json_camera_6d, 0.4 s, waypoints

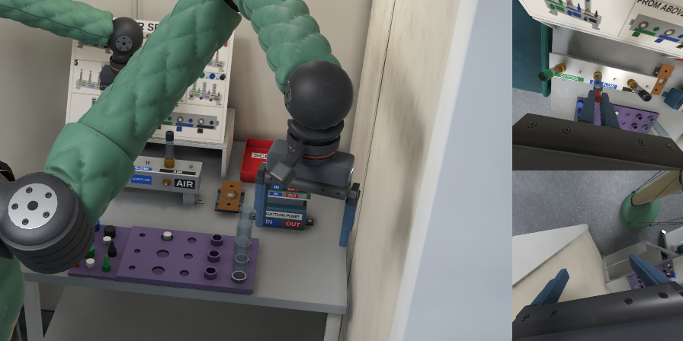R 65 78 1192, -7 84 54, -96 -21 20, 110. L -319 -136 2080, -7 84 54, 99 10 -3, 11. Base. Camera 1272, 7 -84 -54
{"right": {"position": [0.065, 0.078, 1.192], "rotation": [-0.282, 0.503, -0.817, -0.957, -0.210, 0.200], "gripper": 0.110}, "left": {"position": [-0.319, -0.136, 2.080], "rotation": [0.082, -0.532, 0.843, 0.994, 0.103, -0.032], "gripper": 0.011}, "base": [0.000, 0.000, 0.000]}

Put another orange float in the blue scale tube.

{"right": {"position": [0.066, 0.079, 1.192], "rotation": [-0.282, 0.504, -0.817, -0.957, -0.209, 0.201], "gripper": 0.110}, "left": {"position": [-0.319, -0.135, 2.084], "rotation": [0.081, -0.534, 0.841, 0.994, 0.103, -0.031], "gripper": 0.009}, "base": [0.000, 0.000, 0.000]}
